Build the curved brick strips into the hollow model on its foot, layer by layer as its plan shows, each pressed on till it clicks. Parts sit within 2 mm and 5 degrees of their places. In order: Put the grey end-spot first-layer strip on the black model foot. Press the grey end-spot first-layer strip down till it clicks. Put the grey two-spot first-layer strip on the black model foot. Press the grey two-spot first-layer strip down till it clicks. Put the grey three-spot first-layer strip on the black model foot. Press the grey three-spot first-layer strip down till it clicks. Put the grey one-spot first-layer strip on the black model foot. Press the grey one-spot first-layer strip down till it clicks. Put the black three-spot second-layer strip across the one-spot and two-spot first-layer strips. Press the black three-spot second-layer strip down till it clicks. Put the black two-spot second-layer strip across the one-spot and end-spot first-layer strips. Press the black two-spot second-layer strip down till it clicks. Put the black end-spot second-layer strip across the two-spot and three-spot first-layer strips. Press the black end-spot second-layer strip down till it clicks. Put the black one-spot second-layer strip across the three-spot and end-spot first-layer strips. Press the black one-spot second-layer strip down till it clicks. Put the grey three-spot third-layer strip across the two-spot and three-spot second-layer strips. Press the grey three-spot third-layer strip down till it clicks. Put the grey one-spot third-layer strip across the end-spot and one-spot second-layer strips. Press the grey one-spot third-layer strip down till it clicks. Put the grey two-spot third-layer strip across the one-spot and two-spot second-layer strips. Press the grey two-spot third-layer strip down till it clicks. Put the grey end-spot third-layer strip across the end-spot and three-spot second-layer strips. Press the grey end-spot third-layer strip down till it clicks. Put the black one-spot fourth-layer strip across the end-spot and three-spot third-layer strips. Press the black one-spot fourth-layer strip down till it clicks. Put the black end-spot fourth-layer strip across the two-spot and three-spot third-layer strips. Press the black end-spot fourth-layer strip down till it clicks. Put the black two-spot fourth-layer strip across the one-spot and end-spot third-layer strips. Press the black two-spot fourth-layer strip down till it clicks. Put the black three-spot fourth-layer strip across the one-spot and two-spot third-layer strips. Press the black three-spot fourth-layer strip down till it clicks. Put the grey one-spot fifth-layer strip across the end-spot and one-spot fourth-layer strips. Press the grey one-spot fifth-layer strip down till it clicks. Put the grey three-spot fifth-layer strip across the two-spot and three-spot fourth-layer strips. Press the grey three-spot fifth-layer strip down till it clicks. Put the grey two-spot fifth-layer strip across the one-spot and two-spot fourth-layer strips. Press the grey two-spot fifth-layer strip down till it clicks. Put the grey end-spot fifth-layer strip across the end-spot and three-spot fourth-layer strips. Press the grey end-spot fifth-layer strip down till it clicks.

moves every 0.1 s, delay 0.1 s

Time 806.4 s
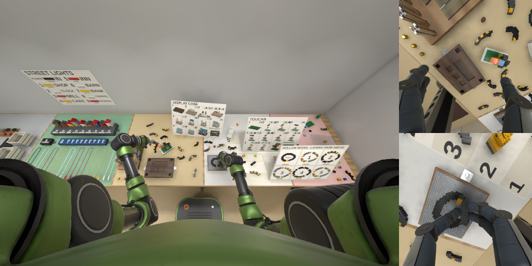C559 R538740326501600498552498414011t500484646i512512646m488512646e554656230 L413705337500600500567500574126t500575645i512426647m488426647e440657248 E500559

R502504500500499499500
R503506500
R502507500
R501507499500500500500
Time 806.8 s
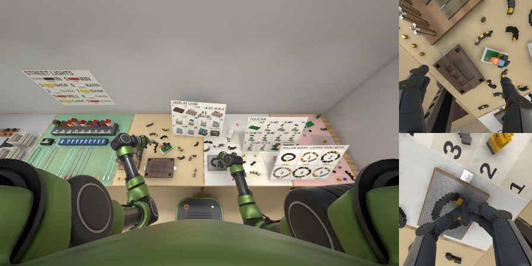C559 R538741326501600498552498415011t500485645i512513647m488512646e554656231 L413705337500600500567500574126t500575645i512426647m488426647e440657248 E500559

R501505500i500496498
R501503499
R501502499
hold
